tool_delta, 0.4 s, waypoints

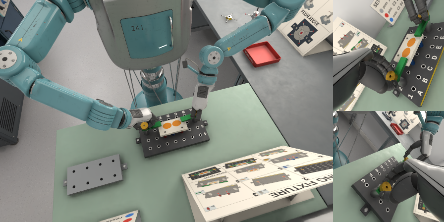R -113 630 305, -1 100 0, 89 1 46, 21, tips 15 30 124, 25 64 125, 7 66 125. L 91 630 359, 1 100 0, 22 0 98, 20, tips 15 -28 124, 24 -64 125, 6 -63 125. Base. Camera 719, -4 86 50, 100 4 0

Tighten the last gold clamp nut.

R499499499499500564485t502522492i498490497m500489496 L501500500500501564485t501477492i498512496m500511495 B500500500
